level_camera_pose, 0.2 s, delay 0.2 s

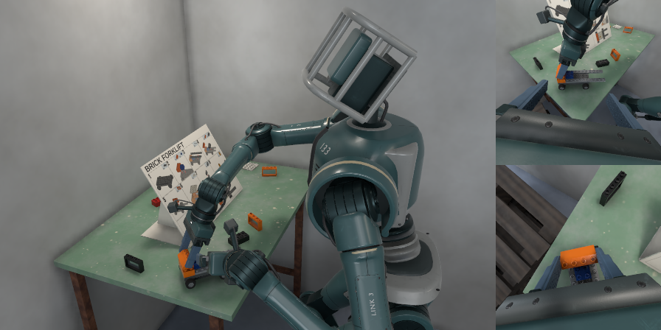R -192 723 942, -39 91 -15, -36 0 93, 63. L -75 631 810, -30 49 82, 95 20 23, 110. Base. Camera 802, -1 43 90, 100 3 0
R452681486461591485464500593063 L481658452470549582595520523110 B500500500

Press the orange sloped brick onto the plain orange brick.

R452682485461591485464500593053
